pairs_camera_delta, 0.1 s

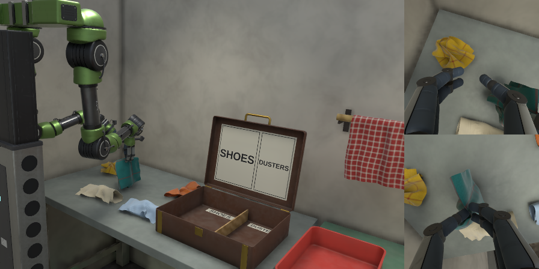R -400 134 1894, -11 94 32, 56 32 -76, 0, tips 0 -13 145, 12 3 147, -12 4 147. L -501 64 2013, 15 76 63, 91 14 -38, 28, tips 0 23 146, 12 -22 146, -12 -22 146. Base. Camera 1532, 5 -97 -23

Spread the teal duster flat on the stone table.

R: position x=-5 y=+6 z=-12 rotation rx=+3.5 ry=-8.7 rz=+0.9 thumb thumb_x=+0 thumb_y=+13 thumb_z=-6 index index_x=+0 index_y=-10 index_z=-5 middle middle_x=+0 middle_y=-11 middle_z=-5 | L: position x=+0 y=+0 z=+0 grip=+1 thumb thumb_x=+0 thumb_y=+1 thumb_z=+0 index index_x=+0 index_y=+0 index_z=+0 middle middle_x=+0 middle_y=+0 middle_z=+0 | base forward=+0 left=+0 turn_left=+0.0
